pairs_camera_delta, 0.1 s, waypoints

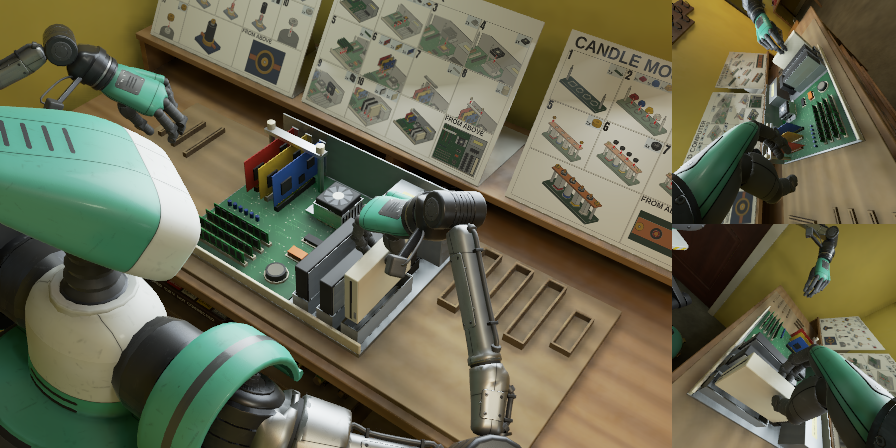R 67 44 1228, 3 54 84, -78 -51 35, 20, tips 15 30 124, 24 65 125, 6 65 125, -10 43 56, -22 42 50. L -303 -160 1388, 15 45 88, -96 -16 25, 30, tips 14 -24 124, 24 -69 125, 7 -70 125, -10 -40 66, -21 -39 60. Base. Camera 1026, 0 -74 -68

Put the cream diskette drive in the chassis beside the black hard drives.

R: position x=+0 y=+0 z=-1 grip=-15 thumb thumb_x=+1 thumb_y=+26 thumb_z=-10 index index_x=-2 index_y=-12 index_z=-4 middle middle_x=-1 middle_y=-12 middle_z=-5 ring ring_x=+0 ring_y=-1 ring_z=+0 little little_x=+1 little_y=-1 little_z=+1 | L: position x=+0 y=+0 z=+0 rotation rx=+0.0 ry=+0.5 rz=+0.4 grip=+1 thumb thumb_x=+0 thumb_y=+0 thumb_z=+0 index index_x=+0 index_y=+0 index_z=+0 ring ring_x=+0 ring_y=+0 ring_z=+0 little little_x=+0 little_y=+0 little_z=+0 | base forward=+0 left=+0 turn_left=+0.0
